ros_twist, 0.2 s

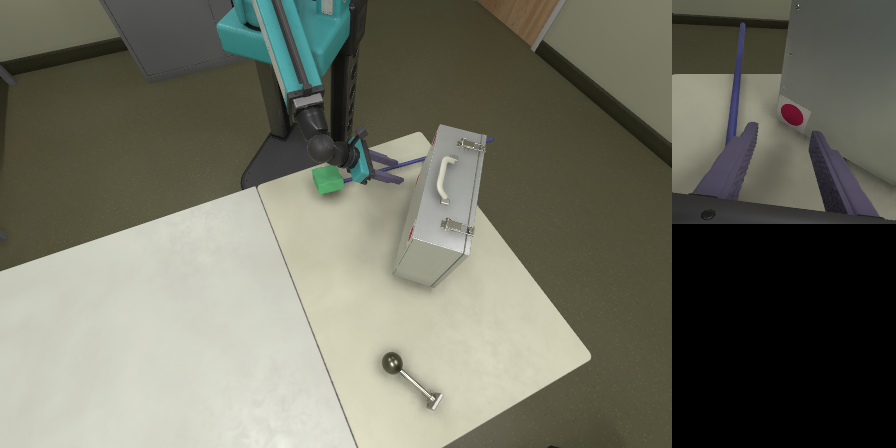R 293 517 72, -43 73 -53, 86 51 0, 56. Camera 911 543 825, -44 -15 -88, -36 93 2

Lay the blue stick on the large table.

twist: {linear: {x: -0.221, y: 0.026, z: -0.052}, angular: {x: 0.04, y: 0.04, z: 0.46}}
gripper: {position: 0.056}
